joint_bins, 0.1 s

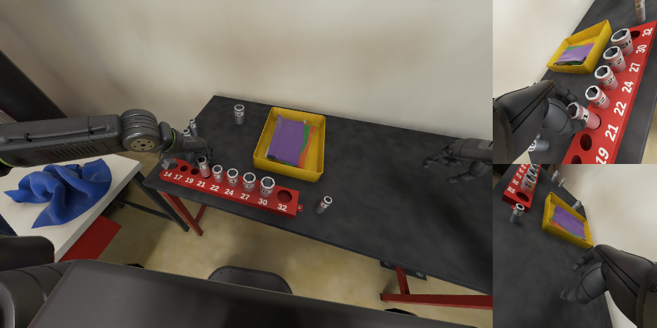R joints 90 98 -79 111 108 -65 -37, 418 -419 178, 10 -10 -99, 70 71 0, 25, tips 12 13 105, 13 66 105, 5 37 62, -8 34 56, -18 33 50. L joints 106 73 -113 133 73 -47 26, 424 193 97, 0 0 -100, -77 64 0, 22, tips 13 -23 104, 20 -58 105, 5 -58 105, -9 -36 47, -18 -35 43. Torso joints 589. Base. Head 8 52. Camera 127 10 502, 61 9 -79, 14 -99 0

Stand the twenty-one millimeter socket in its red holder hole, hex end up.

128 128 128 128 128 128 128 79 128 128 128 128 128 128 128 128 128 128 128 128 128 128 128 128 128 128 128 128 128 129 23 128 128 128 128 128 128 128 128 128 128 128 128 128 128 128 128 128 128 128 128 128
